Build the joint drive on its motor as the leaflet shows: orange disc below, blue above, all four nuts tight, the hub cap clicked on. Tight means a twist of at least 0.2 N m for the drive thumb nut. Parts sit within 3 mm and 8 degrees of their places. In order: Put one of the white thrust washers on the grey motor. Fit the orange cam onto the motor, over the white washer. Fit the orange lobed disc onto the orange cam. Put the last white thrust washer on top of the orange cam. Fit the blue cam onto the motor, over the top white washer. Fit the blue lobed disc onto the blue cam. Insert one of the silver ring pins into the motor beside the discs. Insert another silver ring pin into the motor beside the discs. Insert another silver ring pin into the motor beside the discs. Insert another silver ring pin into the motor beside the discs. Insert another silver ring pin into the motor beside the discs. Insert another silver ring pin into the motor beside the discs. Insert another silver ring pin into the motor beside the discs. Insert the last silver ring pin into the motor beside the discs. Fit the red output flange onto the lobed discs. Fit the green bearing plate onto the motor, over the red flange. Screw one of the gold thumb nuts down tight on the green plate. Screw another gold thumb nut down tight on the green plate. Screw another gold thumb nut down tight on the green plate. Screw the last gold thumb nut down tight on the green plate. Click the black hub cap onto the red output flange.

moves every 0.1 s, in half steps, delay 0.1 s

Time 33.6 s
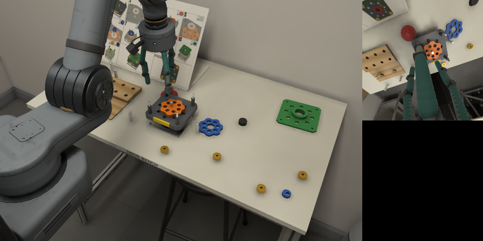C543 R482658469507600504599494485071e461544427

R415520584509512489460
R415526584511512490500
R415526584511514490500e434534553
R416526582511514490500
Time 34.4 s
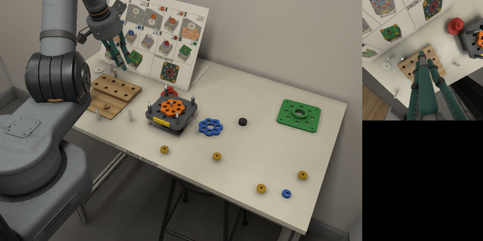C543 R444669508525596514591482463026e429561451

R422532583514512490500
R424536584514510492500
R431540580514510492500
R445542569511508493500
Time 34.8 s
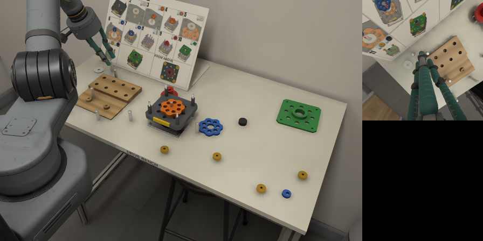C543 R428676525533592520586479454026e413579460

R469540549508506495500
R490534531507502497500
R502520515
R503506507
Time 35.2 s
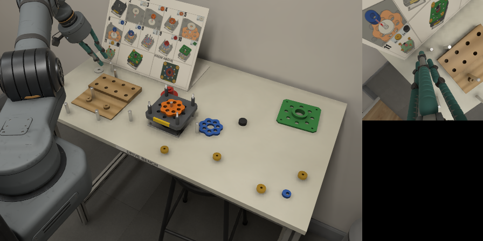C543 R423683532536591522584479450026e408594463

hold
hold
R507518507500500500500
R514534508
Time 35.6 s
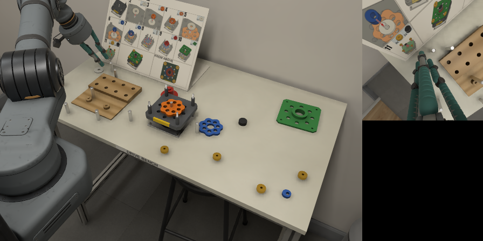C543 R423683533536591523584479451026e408595463

R505536503
R487524494499500502500
R465510481498500503500
R452504468498500503500
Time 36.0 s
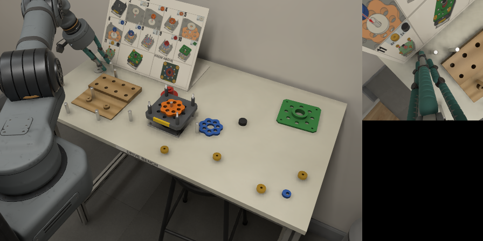C543 R423690533535591521584479450026e407599463

R443502462497500505500
R443500462497500505500
R439502462497500505500
R442502464496500507500
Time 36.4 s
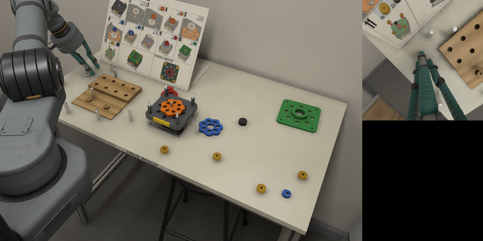C543 R409690524532593520585481451026e401592461

R452502468
R459500475497500505500
R476500485
hold
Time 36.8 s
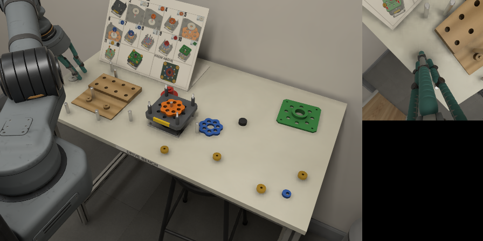C543 R401690519529594518586483451026e397589459

hold
hold
hold
hold
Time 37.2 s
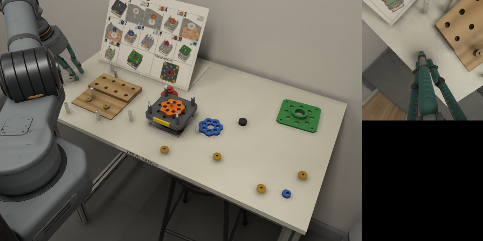C543 R401690519529594518586483451026e397589459

R503500502
R505500503
hold
R500498500500500500524
R495488497497498505500
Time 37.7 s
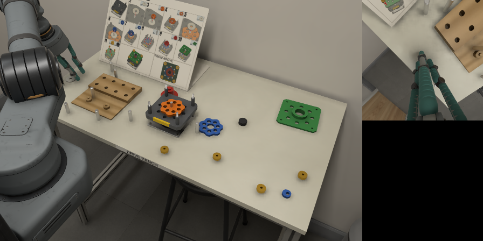C543 R401690519529594518586483451026e398589459

R488480493492498509500
R486478489487494518500
R482482487482492524500
R484486488480490528500
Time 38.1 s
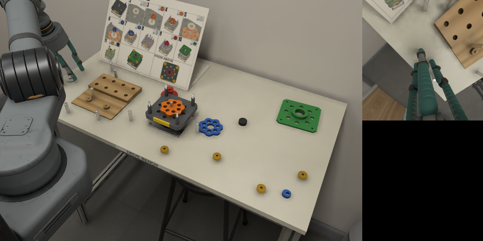C543 R399686517519597512589488455050e402585460

R485492490481490526500
R488498493485494521500
R492504495490496515500
R495504497
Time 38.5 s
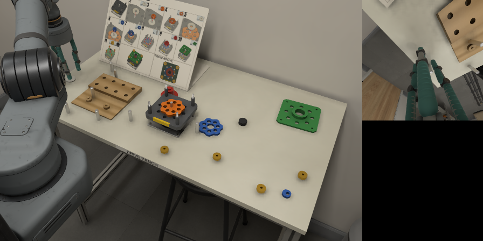C543 R396685515502600501592498461050e407588462

hold
R498500499499500502500
hold
hold
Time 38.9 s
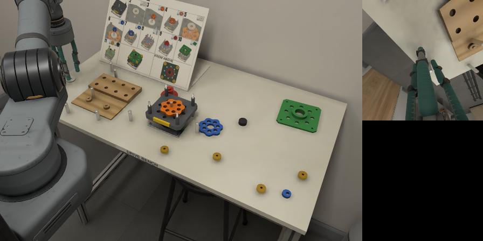C543 R395685515500600500592500462050e408589462

R499514502
R499528502
R499532502
R499526502
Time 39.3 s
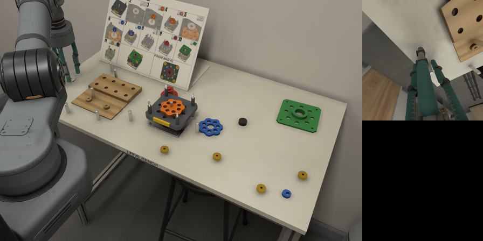C543 R395689515500600500592500462050e407593463

R500514500
hold
hold
R500500500500500500480
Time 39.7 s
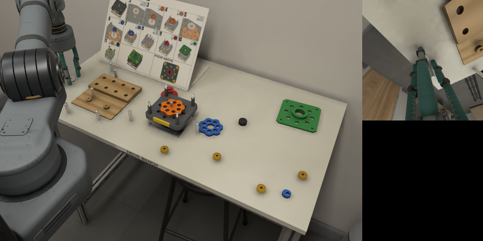C543 R395691515500600500592500462050e407594463

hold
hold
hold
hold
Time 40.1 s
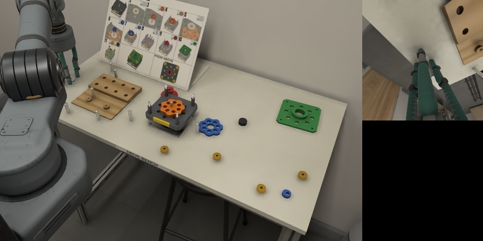C543 R395691515500600500592500462036e407594463

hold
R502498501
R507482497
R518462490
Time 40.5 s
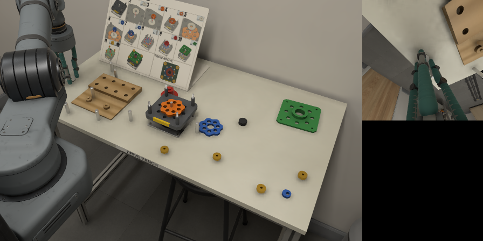C543 R395691515500600500592500462035e408592462

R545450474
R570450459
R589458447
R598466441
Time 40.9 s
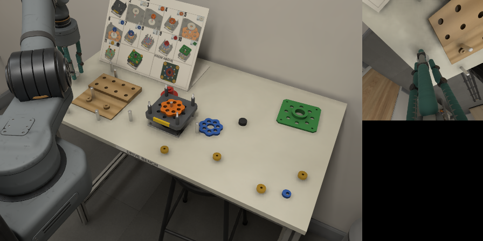C543 R409680507500600501592501462037e418574458

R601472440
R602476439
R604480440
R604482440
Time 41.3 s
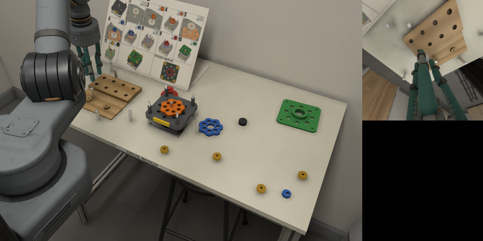C543 R431674494499600501592501462035e434560450

R604482440
R603480441
R603480441
R601480440
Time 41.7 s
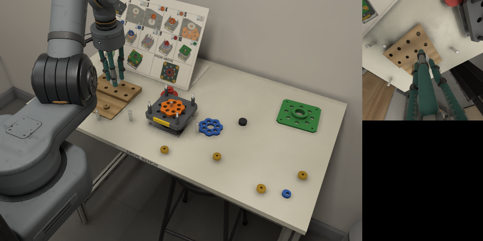C543 R450671482499600501592501462035e449552441

R601480440
R603482441
R604486440
R603490441
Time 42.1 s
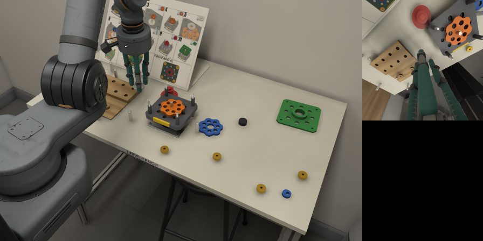C543 R472667469499600501592501462035e464547430

R595498446
R582508452
R556518467
R532522482
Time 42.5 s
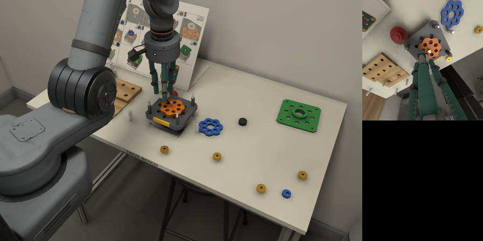C543 R492668457499600500592501462035e475548424

R513516494
hold
hold
hold
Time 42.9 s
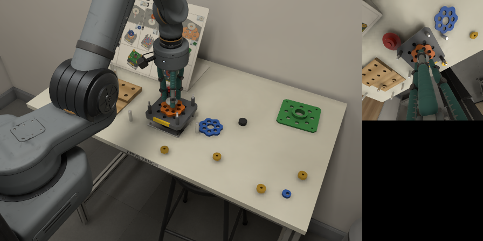C543 R494670456499600500592501462035e477549424

R497502501
hold
R497504501
R500506500
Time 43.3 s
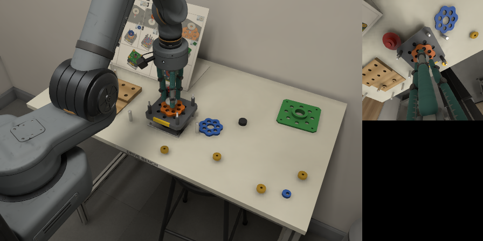C543 R493670456499600500592500462035e477549425

R500510500
R500510500
hold
hold
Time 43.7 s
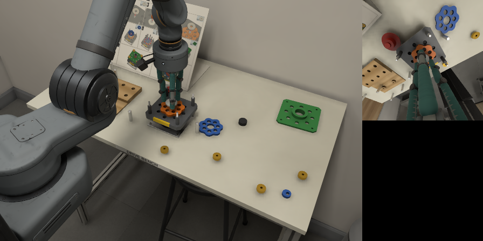C543 R493672456500600500592500462035e477550426

R500500500
hold
R500502500
R500510500
R500516500
R500514500
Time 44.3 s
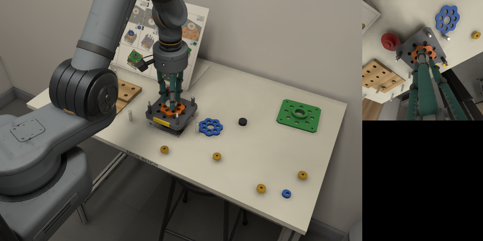C543 R493674456500600500592500462035e478551427

R498508499
hold
hold
R500500500500500500510
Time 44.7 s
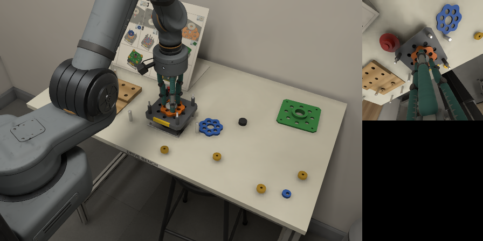C543 R493675456500600500592500462035e478552427

hold
hold
hold
R500496500
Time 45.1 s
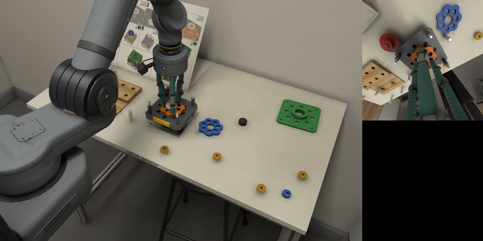C543 R493675456500600500592500462046e478552427

R501478498
R506456494500500500490
R525440475
R548436457
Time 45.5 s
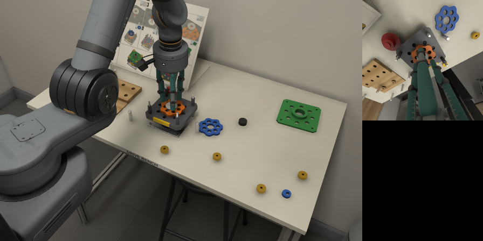C543 R494668455500600500592500462044e477546421

R570454437
R584480425
R589502421
R589512421
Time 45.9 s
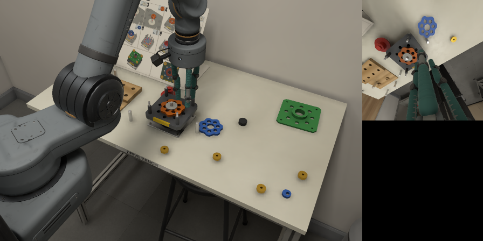C543 R510660441499600501592501462036e486543408

R588518420
R588522420
R589524421
R588524423
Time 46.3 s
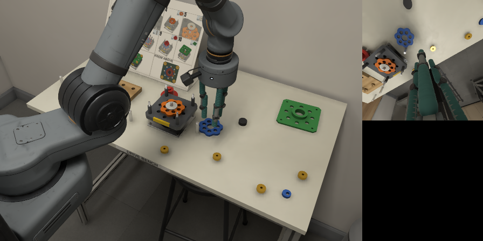C543 R531665421499600500592501462036e499547398

R586522422
R588522420
R588524420
R586526422
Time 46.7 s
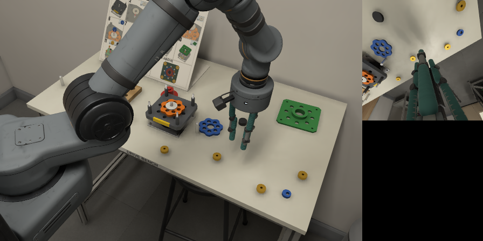C543 R547669406499600500592501462036e513554387

R588528423499500497500
R585530424
R576536432
R564540443
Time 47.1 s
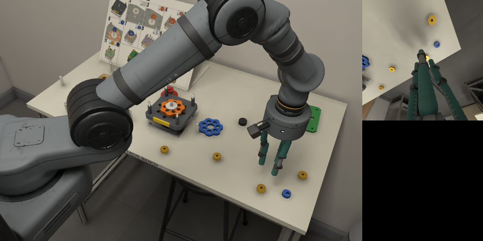C543 R565676389499600500592501462036e524565376

R544540464
R523534482
R510518495
hold
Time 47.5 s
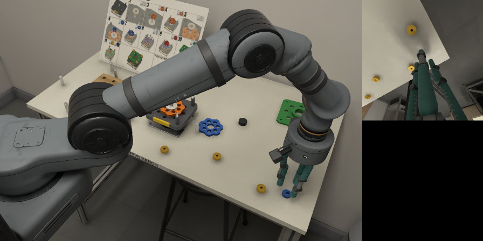C543 R573684381499600500592501462036e529573373

hold
R499500502
hold
hold
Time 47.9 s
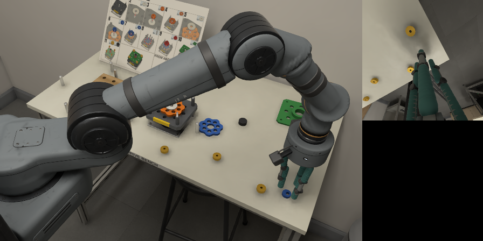C543 R573684381500600500592500462036e529572373

hold
hold
R501500503
hold
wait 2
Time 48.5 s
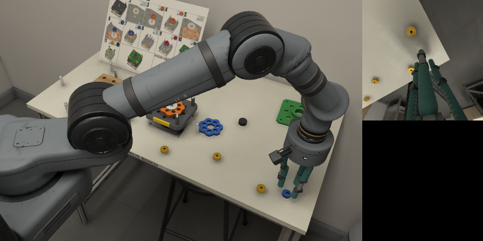C543 R573684382500600500592500462036e529572373

R496516500
R494530499
R496534500
R497528501
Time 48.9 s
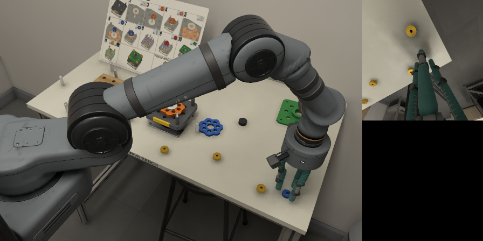C543 R573689382500600500592500462036e530575373

R498516499
hold
R500500500
hold
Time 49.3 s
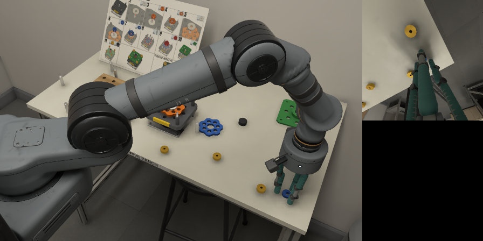C543 R572691382500600500592500462036e530576374

hold
hold
R502500501500500500480
hold
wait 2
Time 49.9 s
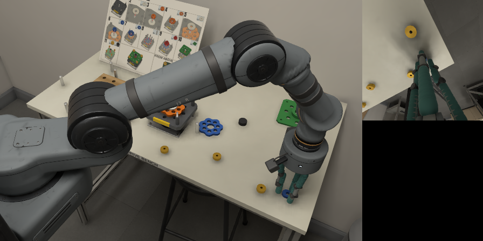C543 R573691382500600500592500462024e530577374

hold
hold
R500496500
R499484502500500500504
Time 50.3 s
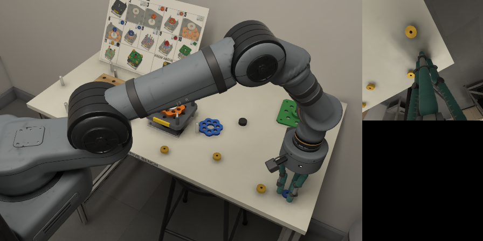C543 R573691382500600500592500462023e530576374

R499474502
R500482500
R500494500
hold
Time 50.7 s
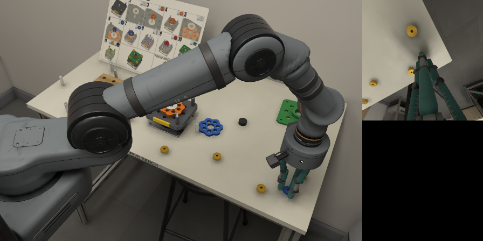C543 R572687382500600500592500462023e529574374

R500500500
hold
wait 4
R499500497
hold
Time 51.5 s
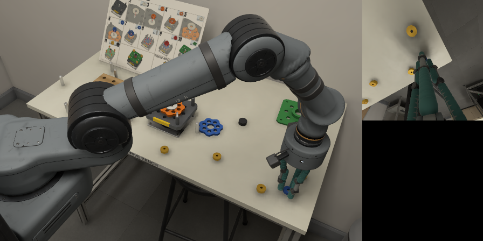C543 R572687382500600500592500462023e529574374

hold
hold
R493480507
R482458517
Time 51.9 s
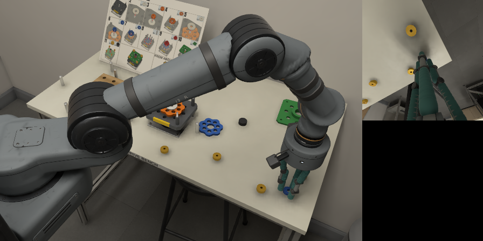C543 R572686382500600500592500462023e529572374

R457448539
R432452559
R417462576499498502500
R411470581
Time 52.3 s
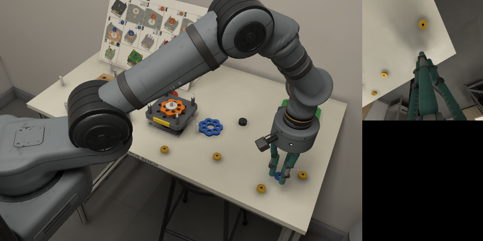C543 R562676392501600500592499462023e519560381

R408476584
R406480583
R406482583
R408482584499498502500
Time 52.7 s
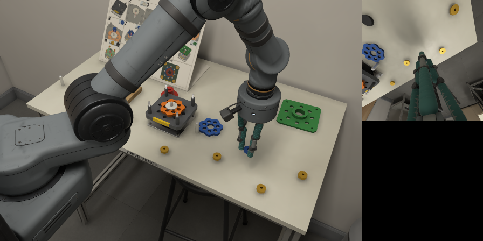C543 R542671410500600500593500462023e507551394

R408482584
R406482583
R406482583
R408484584502498501500
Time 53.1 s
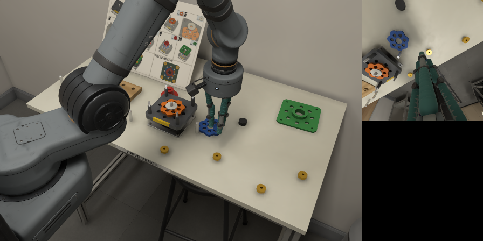C543 R520667431500600499593500463023e492546407

R408486584e442494544
R408490584
R415498576
R423508570501498503500
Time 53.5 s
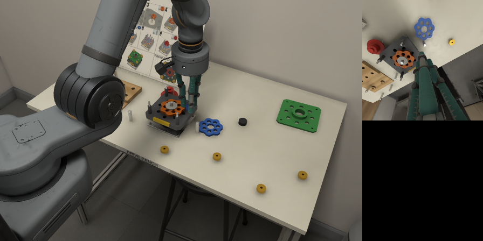C543 R501665449500600500593500464023e480545417

R446520549
R471526527
R491516511
hold
